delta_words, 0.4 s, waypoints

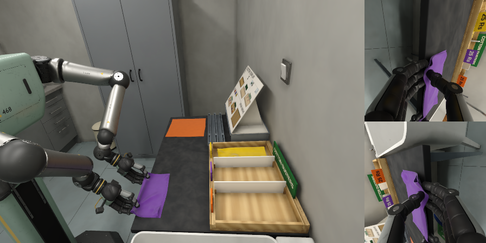R -272 669 594, 74 67 -8, -67 74 8, 0, tips 0 -10 146, 23 2 145, 0 8 149, -23 3 147. L -254 668 760, 74 66 -8, 66 -75 -8, 0, tips 0 11 146, 23 -4 148, 0 -7 148, -23 -3 147. Base. Camera 682, -5 45 89, 99 11 0

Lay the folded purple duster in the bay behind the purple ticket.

R right 1 up 6 away 1 tipaway 0t500511495i500500500m500489496r500495498 L right 1 up 5 tipaway 0t500487494i500508497m500506496r500505498 B500500500
